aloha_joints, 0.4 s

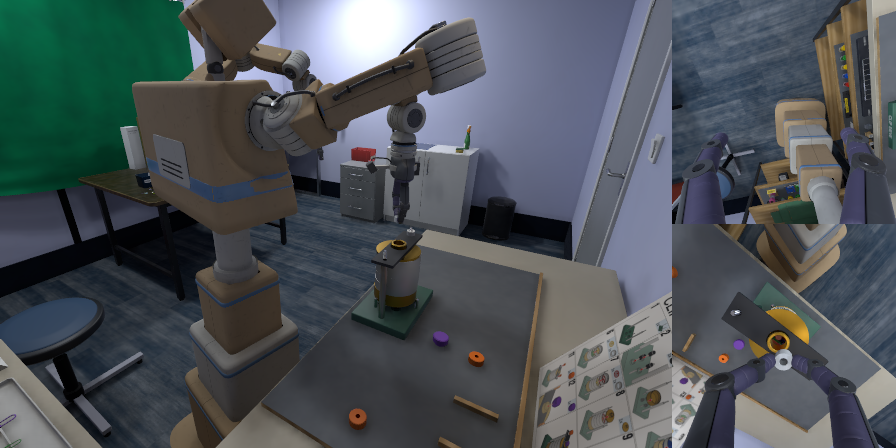R joints 137 60 -129 135 -76 17 111, 280 -362 285, 0 0 -100, 65 76 0, 16, tips 0 -17 146, 0 15 146. L joints 129 10 -119 91 -68 37 -102, 411 149 353, 0 0 -100, 0 -100 0, 126, tips 0 75 146, 0 -74 147. Torso joints 605. Base. Camera -382 -817 590, 64 66 -38, 72 -70 0
[2.246, 0.175, -2.083, 1.584, -1.186, 0.650, -1.777, 1.00, 0.000, 0.075, 0.146, 0.000, -0.074, 0.147, 2.390, 1.039, -2.259, 2.360, -1.330, 0.292, 1.932, 0.13, 0.000, -0.017, 0.146, 0.000, 0.015, 0.146, 0.605, 0.000, 0.000, 0.000]

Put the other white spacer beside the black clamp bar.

[2.237, 0.165, -2.098, 1.554, -1.183, 0.658, -1.799, 1.00, 0.000, 0.075, 0.146, 0.000, -0.074, 0.147, 2.373, 1.022, -2.259, 2.332, -1.322, 0.292, 1.921, 0.01, 0.000, -0.007, 0.141, 0.000, 0.000, 0.140, 0.605, -0.035, 0.008, -0.137]
